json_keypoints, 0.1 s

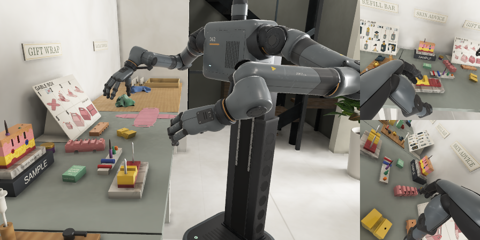R 438 -367 211, 14 -15 -98, 94 32 9, 96, tips 17 -13 122, 29 106 123, 6 107 125, -18 107 121. L 502 242 224, -28 -67 -69, -92 38 0, 61, tips 17 -8 124, 27 -86 125, 6 -85 125, -16 -86 121. Base. Camera 924 773 471, -57 -77 -30, -80 59 1
{"right": {"points": [421.2, -349.7, 328.7, 383.3, -386.0, 206.2, 492.7, -348.5, 216.3], "thumb": [16.9, -12.7, 121.9], "index": [29.1, 106.0, 123.5], "middle": [5.6, 107.0, 124.6], "ring": [-18.0, 106.8, 121.1]}, "left": {"points": [535.2, 322.4, 306.4, 464.1, 257.8, 223.7, 539.2, 226.5, 223.6], "thumb": [17.1, -7.5, 123.6], "index": [27.1, -85.6, 124.9], "middle": [5.6, -85.3, 124.9], "ring": [-16.0, -85.5, 120.9]}, "base": [0.0, 0.0, 0.000]}

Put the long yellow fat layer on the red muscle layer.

{"right": {"points": [422.8, -350.8, 331.4, 374.4, -374.4, 209.5, 485.8, -342.4, 214.3], "thumb": [16.8, -12.7, 121.9]}, "left": {"points": [535.2, 322.4, 306.9, 464.1, 257.9, 224.1, 539.2, 226.6, 224.0], "thumb": [17.1, -7.3, 123.6], "index": [27.1, -85.7, 124.9], "middle": [5.6, -85.5, 125.0], "ring": [-16.1, -85.1, 120.9]}}
